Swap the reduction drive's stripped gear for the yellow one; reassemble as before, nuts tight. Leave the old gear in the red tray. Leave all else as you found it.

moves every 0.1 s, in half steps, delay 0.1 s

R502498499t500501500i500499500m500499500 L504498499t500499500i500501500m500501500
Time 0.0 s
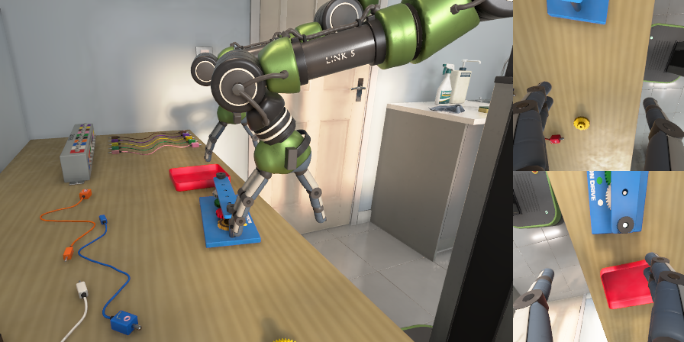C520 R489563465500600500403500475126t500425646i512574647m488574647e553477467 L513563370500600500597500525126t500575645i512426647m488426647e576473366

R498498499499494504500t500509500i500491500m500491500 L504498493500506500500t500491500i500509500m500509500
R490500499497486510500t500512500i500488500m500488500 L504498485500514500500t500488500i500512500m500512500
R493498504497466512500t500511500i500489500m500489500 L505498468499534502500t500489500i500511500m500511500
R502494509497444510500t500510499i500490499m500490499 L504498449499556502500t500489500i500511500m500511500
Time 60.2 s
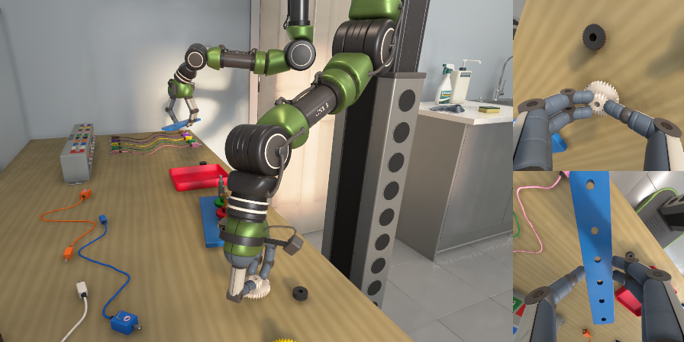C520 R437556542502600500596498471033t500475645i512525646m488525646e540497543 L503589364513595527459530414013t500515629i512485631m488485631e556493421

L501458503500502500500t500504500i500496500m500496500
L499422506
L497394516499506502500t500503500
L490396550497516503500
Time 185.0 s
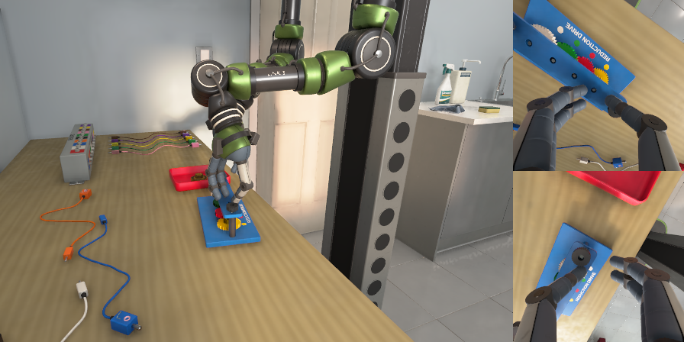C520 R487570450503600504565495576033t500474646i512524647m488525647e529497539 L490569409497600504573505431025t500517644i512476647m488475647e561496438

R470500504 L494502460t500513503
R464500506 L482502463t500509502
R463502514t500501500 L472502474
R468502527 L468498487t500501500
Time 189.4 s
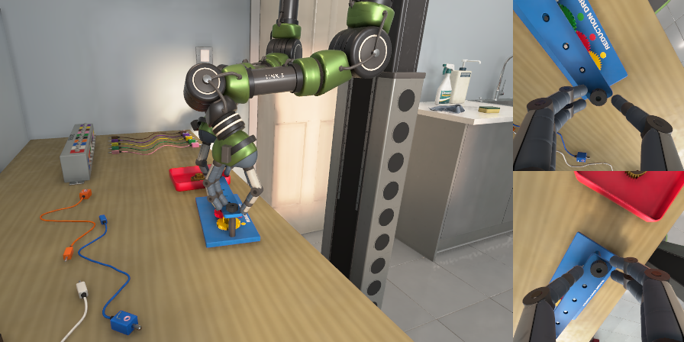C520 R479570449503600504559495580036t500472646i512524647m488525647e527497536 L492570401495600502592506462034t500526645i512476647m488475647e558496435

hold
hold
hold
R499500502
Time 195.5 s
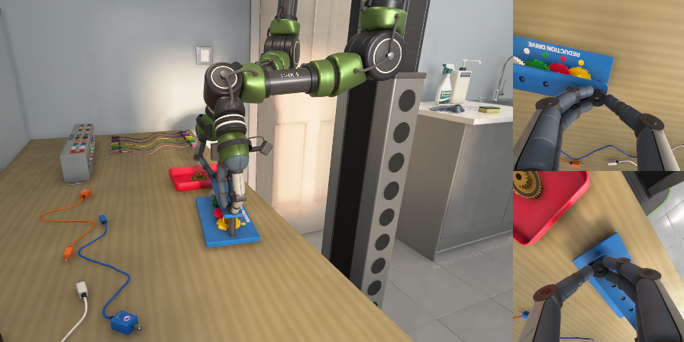C520 R478570449505600499598495479013t500485644i512515646m488515646e524495525 L491571401499600505536505407014t500516644i512485646m488486646e567497439

R502498501500536500500 L499498502499534502500
R504498502500566500500 L499498502499564502500
R504496502500568500500 L499496502499566502500
hold
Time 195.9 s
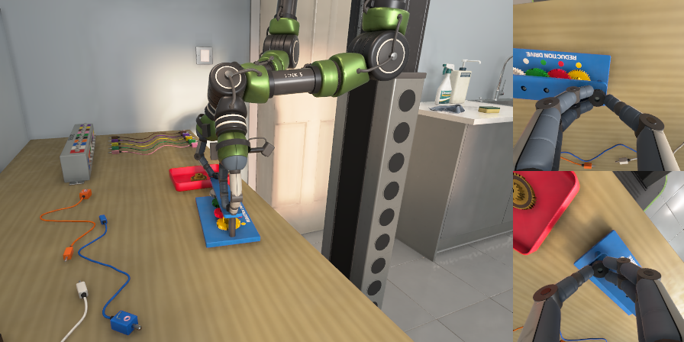C520 R478570450505600498590495457013t500485644i512514646m488515646e523494521 L491571401500600505513505401014t500516644i512485646m488486646e571497440

hold
hold
hold
L500496500500500500500
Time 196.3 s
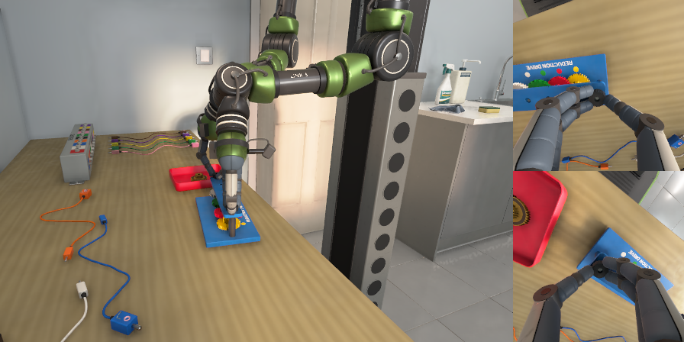C520 R478570450504600498586495449013t500485644i512514646m488516646e522494520 L491571401500600505505505400014t500516644i512484646m488486646e572497440

Lt500476488i500522490
hold
R503498499500504500500 L499496502500506500500
R503498499500516500500 L499498502500536500500
R503498499500528500500 L499496502500564500500
R502496501498526499500 L499496502499562502500
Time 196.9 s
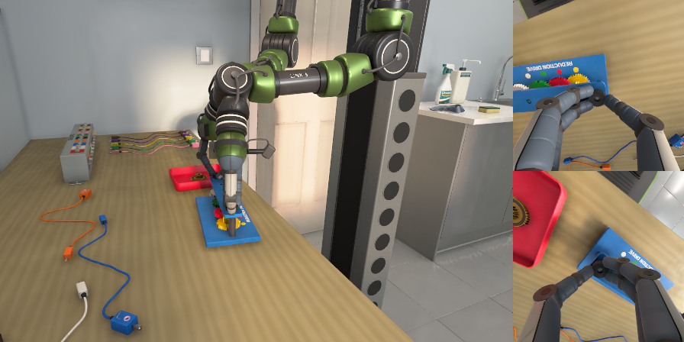C520 R478570450504600498585495448013t500485644i512514646m488516646e522494520 L491571401500600505501505400014t500516644i512485646m488486646e572497440

L499496502499542502500
hold
R501498498500504500500t500524488i500481491m500479490
hold
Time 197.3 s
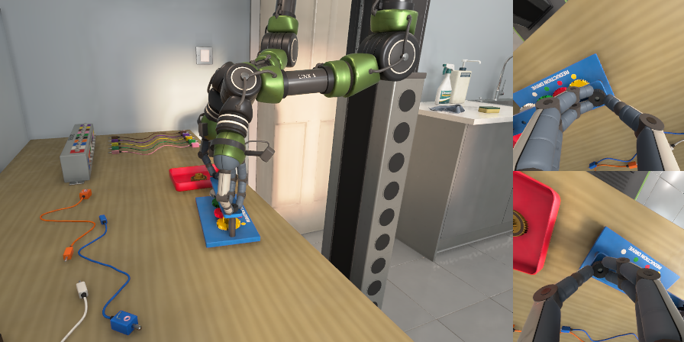C520 R478570450504600497579495439013t500485644i512514646m488516646e521494519 L491571401501600505474505404013t500516644i512484646m488486646e576497441

hold
hold
R501496498499516502500 L500496500500514500500
R503496499499528502500 L500496500500526500500
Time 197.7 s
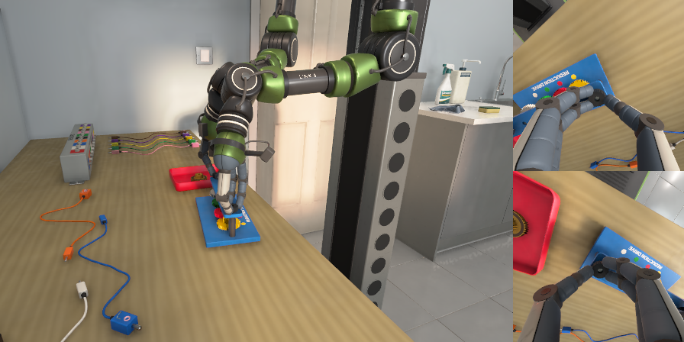C520 R478570450504600497579495438013t500485644i512514646m488516646e521494518 L491571401501600505473505404013t500516644i512484646m488486646e576497441

R501496498499528502500 L500496500500528500500
hold
R499496497498510499500i500483492m500477489
hold
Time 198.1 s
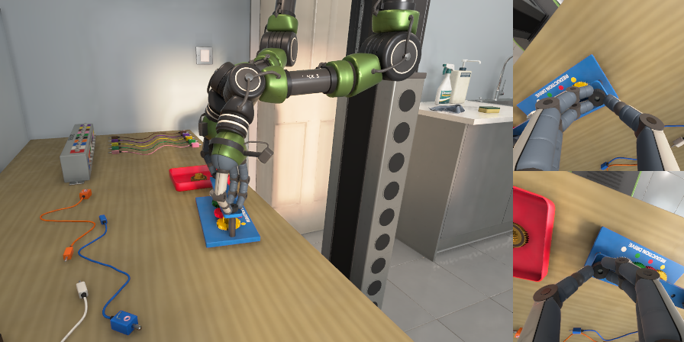C520 R478570450503600497570496429013t500485644i512513645m488517646e521493517 L491570401502600505462505408013t500516644i512484646m488486646e577497441

hold
hold
L501498503500536500500
L499498502500566500500
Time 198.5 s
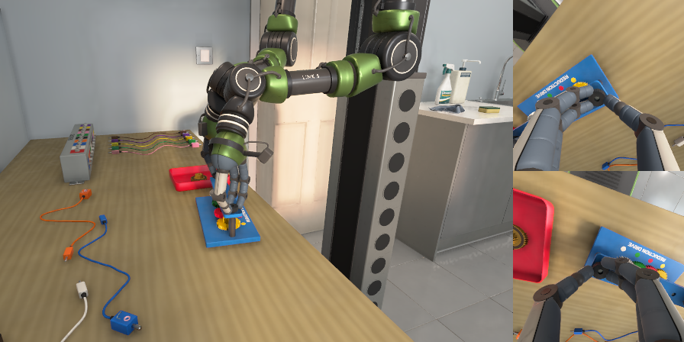C520 R478570450504600496569495428013t500485644i512512645m488517646e521493517 L491570401502600505459506409013t500516644i512484646m488486646e577497442

L499496502499566502500
L500496500499544502500
Lt500477489i500524489
L503498499
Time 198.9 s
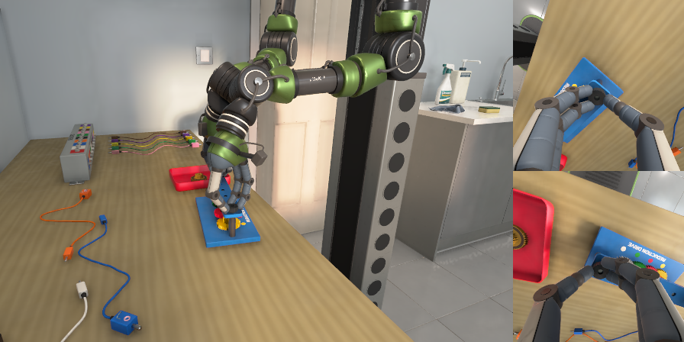C520 R478570450504600496569495428013t500485644i512512645m488517646e521493517 L490570401503600504435505425013t500515644i512483647m488488646e579497443

hold
Li500526488m500516493
L503498499500502500500
L503498499500514500500
L503498499500526500500
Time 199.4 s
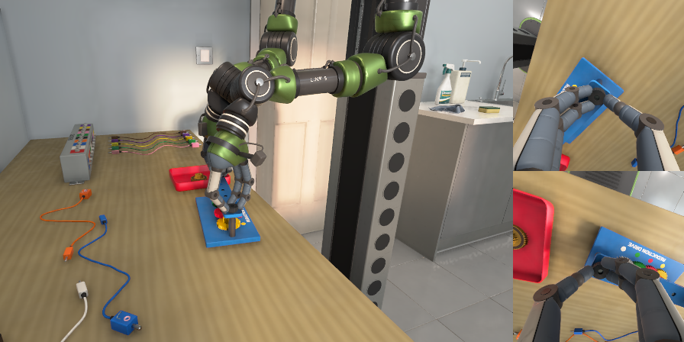C520 R478570450504600496569495428013t500485644i512512645m488517646e521493517 L490570401503600504433505426013t500515644i512483647m488488646e579497443

L503498499500526500500
hold
hold
Rt500523489i500484493m500475488
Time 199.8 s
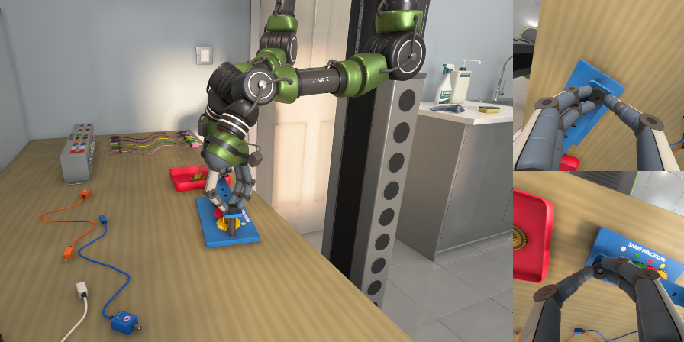C520 R478570450504600496569495428013t500485644i512512645m488517646e521493517 L490570401504600504425505434012t500515644i512482647m488489645e580497443

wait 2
Rt500512495i500492497m500487495 Lt500488496i500514495m500507497
R500496496500504500500t500501500i500499500m500499500 L503498497498498499500t500501500i500501500m500501500
Rt500499500i500501500m500501500 L505498498498496499500t500502500i500499500m500499500
R500494496500506500500t500498500i500502500m500502500 L505496498t500503500i500498500m500498500
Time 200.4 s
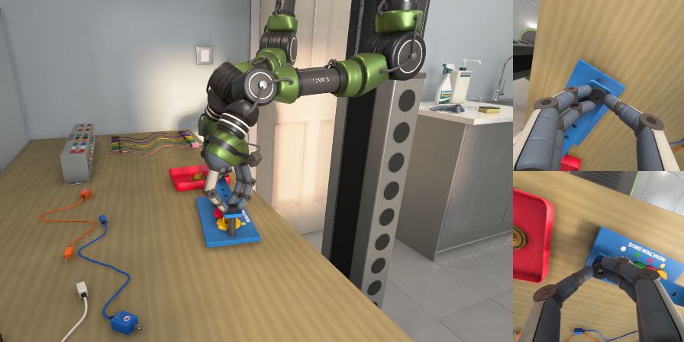C520 R478570450504600496569495428015t500483645i512514646m488518647e520493517 L490570401504600503425505434015t500516644i512481647m488488646e580497443

R499484497499502502500t500497499i500503499m500503499 L505484498500500500500t500503499i500497499m500497499
R500468500500496500500t500492500i500509500m500508500 L506470496t500508500i500493499m500489499
R506442507500490500500t500481500i500520499m500515500 L515450496t500517501i500486499m500479499
R513424519500484500500t500481501i500521500m500517500 L529436496501496498500t500518502i500484500m500476500
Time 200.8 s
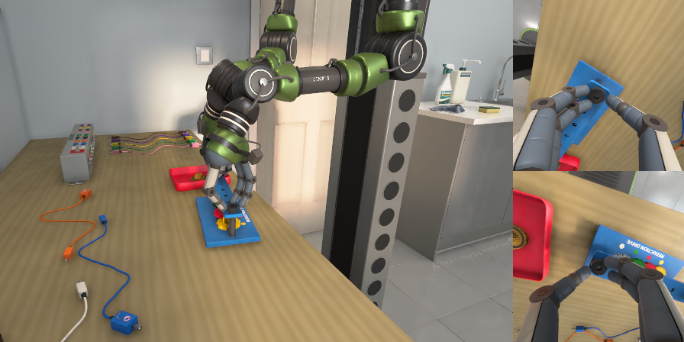C520 R478567449504600496569495428027t500477645i512520646m488523646e521493517 L491568401503600503425505434027t500523644i512476647m488480646e581497443

R528428544500468500500i500515500m500512500 L551432495501488498500t500513501m500485501
R542442570500450500500t500495500i500507500 L572438492500480500500t500507500i500494500
R556460592500432500500 L593452486500474500500
R564470605500424500500 L605464483500472500500
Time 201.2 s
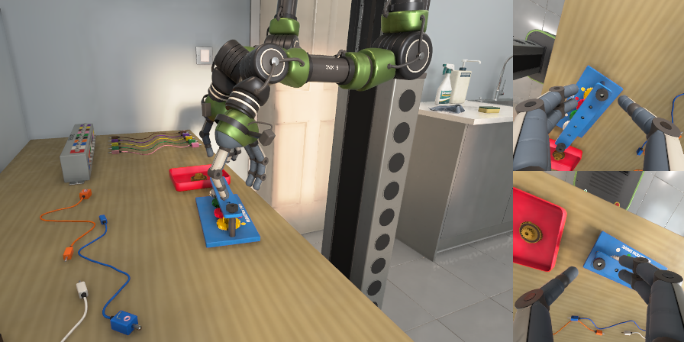C520 R482557456504600497581495441059t500461645i512538646m488537646e526496530 L498558399503600504430505429059t500538645i512462647m488462647e588496447

R561478601500426500500 L608474482500472500500
R554482589500434500500 L599480482500472500500
R540486567500450500500 L582486485498476499500
R529490547500464500500 L561490487499482497500
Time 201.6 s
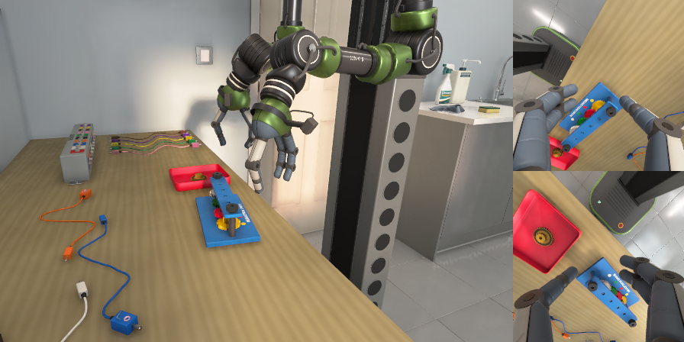C520 R492554471505600499597495476059t500461645i512538646m488537646e534497551 L514554396502600505441505419060t500539645i512462647m488462647e596493455

R516494527 L539494492
R509498513500490500500
hold
hold
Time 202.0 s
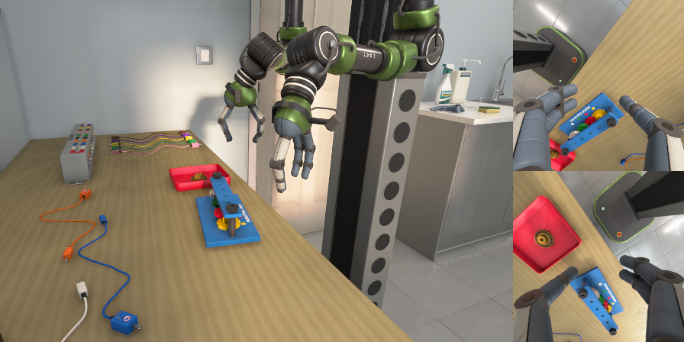C520 R494553475505600499599495487059t500461645i512538646m488537646e535496555 L520553395503600504446505416060t500539645i512462647m488462647e598492458

hold
R501498503
hold
hold
L502498501
L504498502
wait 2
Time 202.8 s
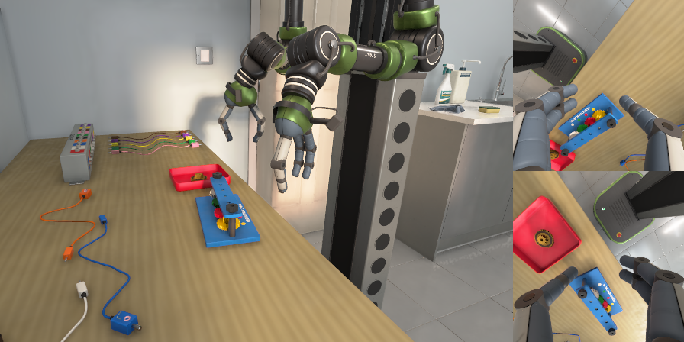C520 R494552475505600499599495488059t500461645i512538646m488537646e535496556 L521553395503600504446505416060t500539645i512462647m488462647e598492458

hold
hold
hold
hold
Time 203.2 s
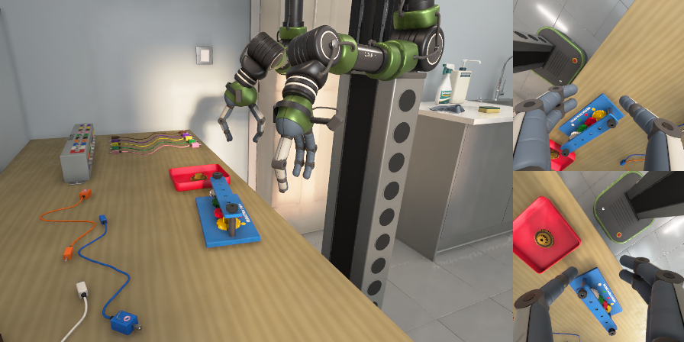C520 R494552475505600499599495488059t500461645i512538646m488537646e535496556 L521553395503600504446505416060t500539645i512462647m488462647e598492458

hold
hold
hold
hold
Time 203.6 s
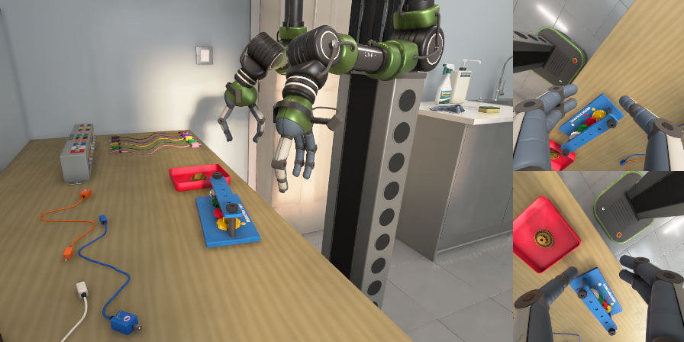C520 R494552475505600499599495488059t500461645i512538646m488537646e535496556 L521553395503600504446505416060t500539645i512462647m488462647e598492458

done
